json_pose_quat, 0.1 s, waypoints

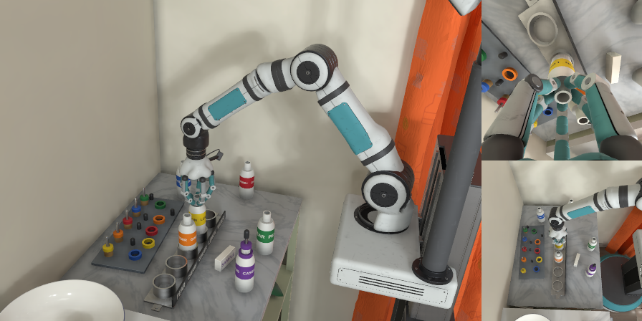R 617 -77 158, -1 2 -100, -14 99 2, 19, tips 0 -16 147, 18 -6 147, 11 15 147, -10 15 147, -15 -5 146. Base. Camera 139 1166 995, 23 -85 -46, -96 -28 4
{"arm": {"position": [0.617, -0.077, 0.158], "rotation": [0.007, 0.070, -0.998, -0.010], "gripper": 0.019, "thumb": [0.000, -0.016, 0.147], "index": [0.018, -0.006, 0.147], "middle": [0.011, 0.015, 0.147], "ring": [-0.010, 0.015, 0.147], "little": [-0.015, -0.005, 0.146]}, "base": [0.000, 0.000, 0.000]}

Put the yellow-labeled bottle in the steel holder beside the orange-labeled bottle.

{"arm": {"position": [0.617, -0.077, 0.141], "gripper": 0.004, "thumb": [0.001, -0.003, 0.140], "index": [-0.001, 0.001, 0.136], "middle": [-0.001, -0.002, 0.135], "ring": [0.004, -0.001, 0.136], "little": [0.001, 0.001, 0.136]}, "base": [0.001, 0.000, 0.000]}
